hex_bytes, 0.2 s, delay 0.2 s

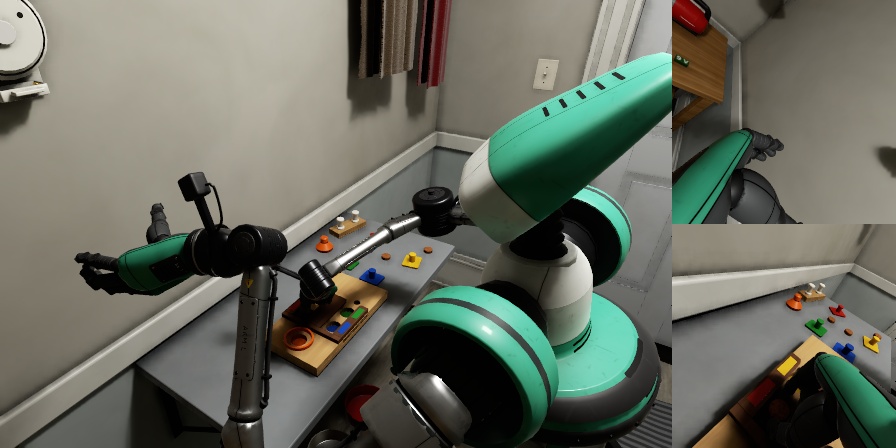R -83 725 840, -26 96 8, 27 -1 96, 13, tips 15 27 124, 15 65 126, 6 44 66, -10 42 58, -21 40 53. L -302 315 523, -66 4 75, 70 -35 63, 96, tips 15 12 123, 21 -106 124, 4 -106 125, -13 -107 122, -28 -104 102. Base. Camera 771, -1 50 87, 100 1 0

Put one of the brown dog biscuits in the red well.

800800800800800800D808007E68008018278008008008008008007E97FF8007E9800800800800800800000800800800800800800800800800800800800800800800800800800
